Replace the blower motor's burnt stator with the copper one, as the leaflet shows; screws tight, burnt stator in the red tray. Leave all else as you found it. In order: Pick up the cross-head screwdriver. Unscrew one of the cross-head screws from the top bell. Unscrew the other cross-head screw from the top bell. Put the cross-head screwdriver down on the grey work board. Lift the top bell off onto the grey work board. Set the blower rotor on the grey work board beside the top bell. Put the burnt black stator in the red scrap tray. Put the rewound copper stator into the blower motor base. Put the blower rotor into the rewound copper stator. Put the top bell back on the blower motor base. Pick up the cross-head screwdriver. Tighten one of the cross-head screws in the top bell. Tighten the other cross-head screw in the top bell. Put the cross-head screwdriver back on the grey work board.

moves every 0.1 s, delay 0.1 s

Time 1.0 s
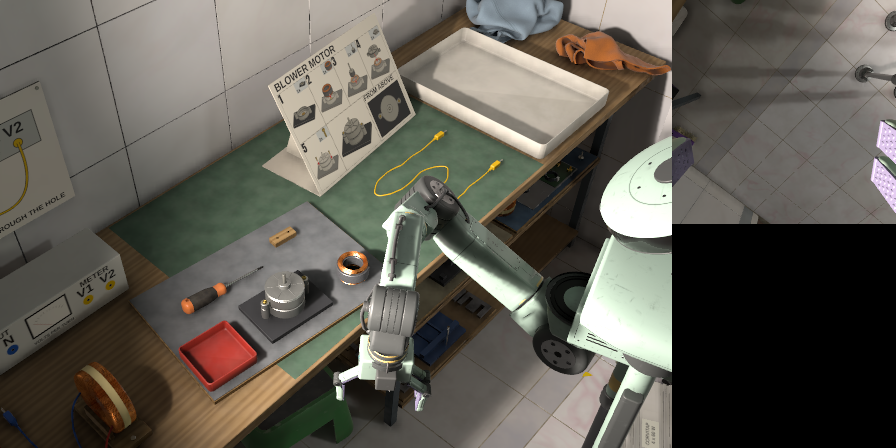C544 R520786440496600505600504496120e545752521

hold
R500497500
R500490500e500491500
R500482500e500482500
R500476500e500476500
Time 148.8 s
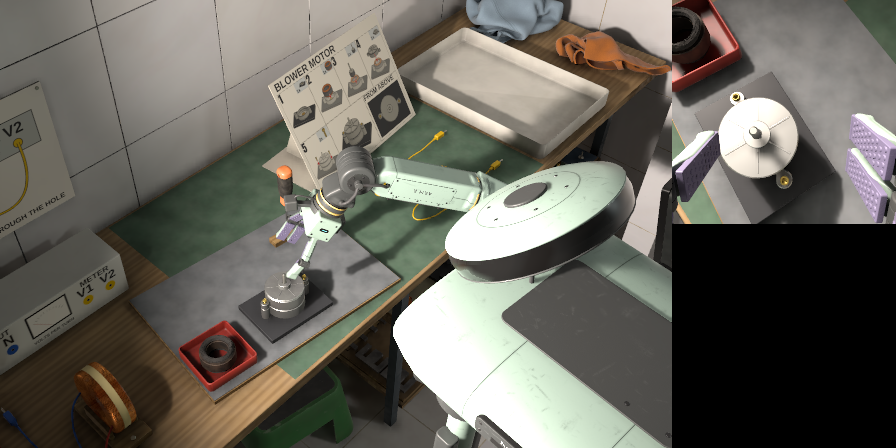C544 R480787528449586494484498599088e596768530

R531489557505486486500
R531490559506485485489
R526491557507486485500
R519492555507486485492e476470502
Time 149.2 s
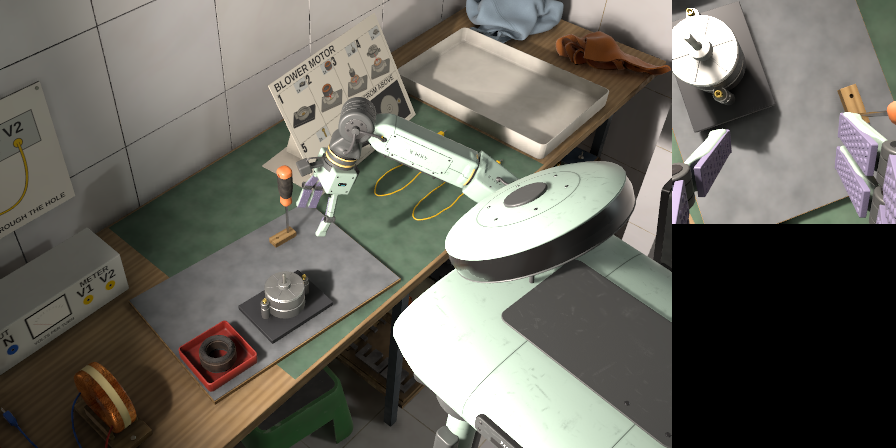C544 R493781551468595492463496593074e592762531

R504494548506487486500e466467503
R489495544506487487495e453474507
R477497539507488487500e445482509
R474499534507489488500
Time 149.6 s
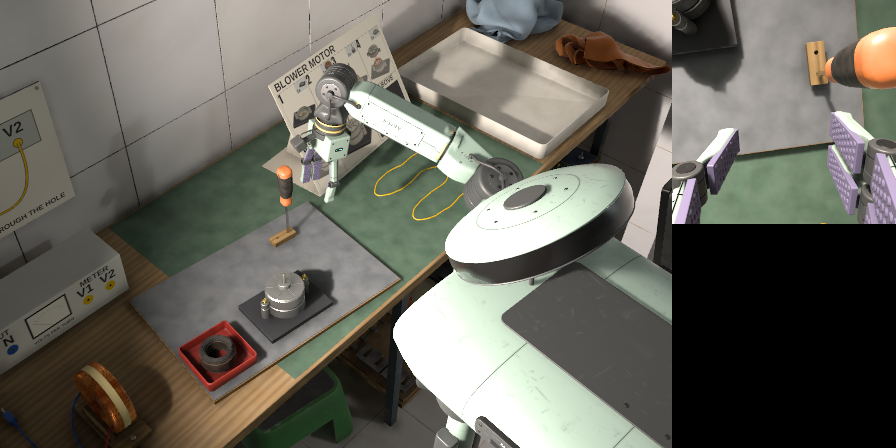C544 R493779571488599494445498584064e578751534

R479499525505492491500
R486499516504495494500
R493500509503497497500
hold
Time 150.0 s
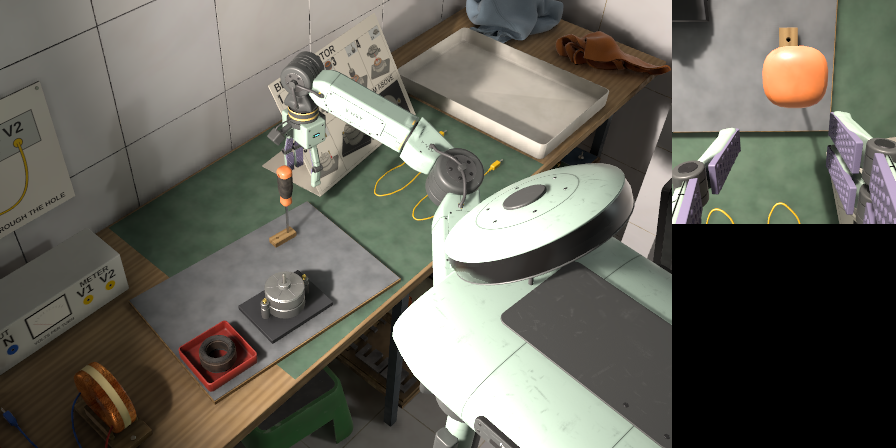C544 R485778580500600499437500578064e559747536

hold
hold
hold
R496500498500500500497
R492500494
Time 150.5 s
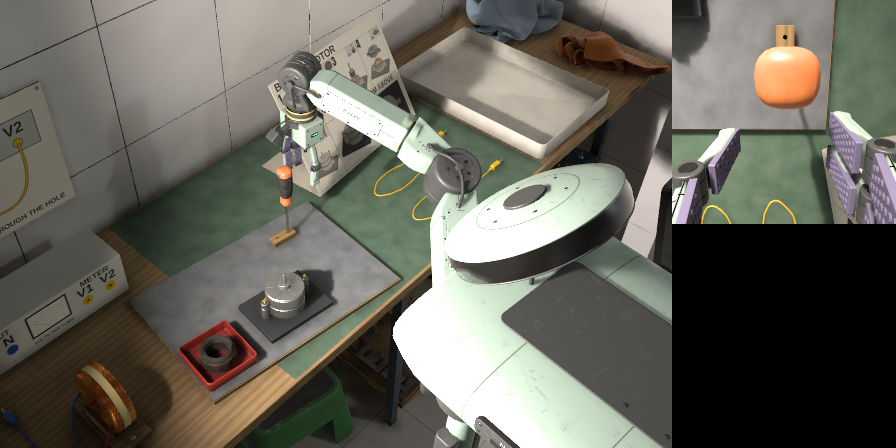C544 R485778580500600500436500577064e558747536

R487500489500500500494
R483500486500500500494
R482500486
R486501488
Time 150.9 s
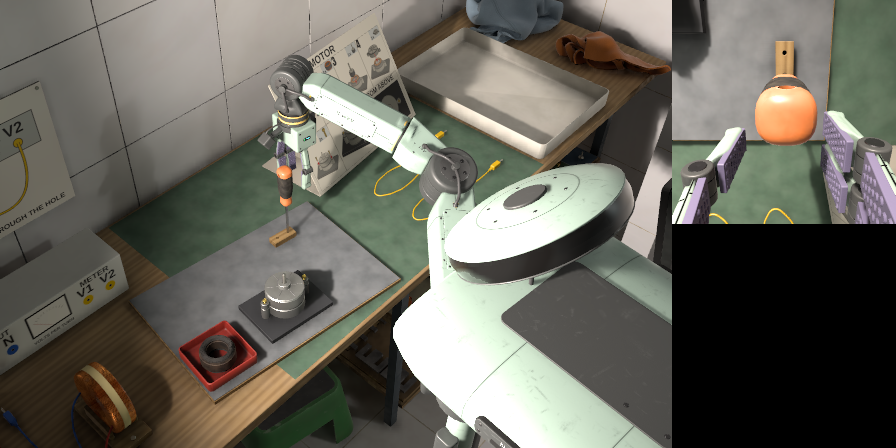C544 R480778576500600500436500577055e555746536

R490500491
R494500495
R497500498
hold
